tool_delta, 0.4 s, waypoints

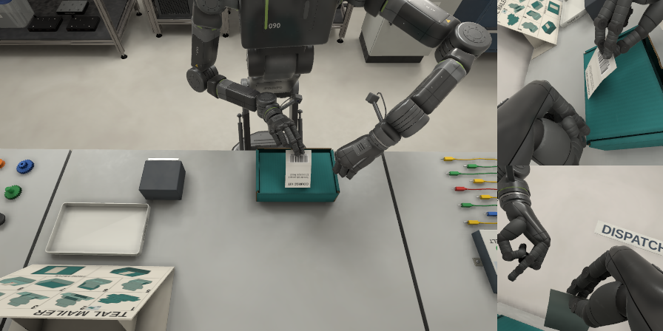R 136 731 484, 40 38 -84, -4 -90 -43, 0, tips 15 39 124, 24 50 125, 6 51 125, -10 43 56, -22 41 51. L 256 734 425, 0 100 0, 94 0 34, 0, tips 21 -45 81, 17 -48 125, 6 -43 75, -10 -40 66, -22 -39 60. Base. Camera 1740, -1 86 51, 100 2 0

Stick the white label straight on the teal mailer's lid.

R500474501499500501501t501507498i498495498m500496498r500499500l500500501 L500500500500500500500t501500501i500500500m500500500r500500500l500500501 B500501500
